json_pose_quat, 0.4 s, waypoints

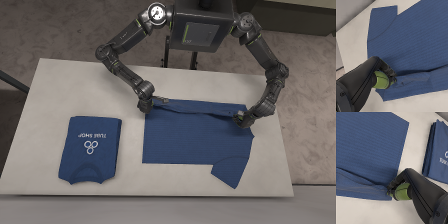R 406 -228 871, -51 20 -83, 79 -28 -55, 0, tips 15 38 126, 22 52 126, 4 53 127, -12 48 122, -28 49 110. L 468 258 911, -54 -13 -83, -81 -18 56, 0, tips 13 -42 124, 22 -51 126, 5 -52 126, -12 -47 122, -27 -49 109. Base. Camera 730 -206 1740, -31 9 -95, -3 99 10
{"right": {"position": [0.406, -0.228, 0.871], "rotation": [0.239, -0.784, -0.550, 0.159], "gripper": 0.000, "thumb": [0.015, 0.038, 0.126], "index": [0.022, 0.052, 0.126], "middle": [0.004, 0.053, 0.127], "ring": [-0.012, 0.048, 0.122], "little": [-0.028, 0.049, 0.110]}, "left": {"position": [0.468, 0.258, 0.911], "rotation": [0.229, 0.748, -0.596, -0.180], "gripper": 0.000, "thumb": [0.013, -0.042, 0.124], "index": [0.022, -0.051, 0.126], "middle": [0.005, -0.052, 0.126], "ring": [-0.012, -0.047, 0.122], "little": [-0.027, -0.049, 0.109]}, "base": [0.000, 0.000, 0.000]}

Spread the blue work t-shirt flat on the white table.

{"right": {"position": [0.412, -0.228, 0.864], "rotation": [0.260, -0.798, -0.519, 0.163], "thumb": [0.020, 0.075, 0.108], "index": [0.019, 0.033, 0.118], "middle": [0.005, 0.041, 0.120], "ring": [-0.012, 0.047, 0.122]}, "left": {"position": [0.480, 0.258, 0.893], "rotation": [0.247, 0.751, -0.581, -0.192], "thumb": [0.019, -0.073, 0.108], "index": [0.019, -0.032, 0.117], "middle": [0.005, -0.043, 0.121]}}
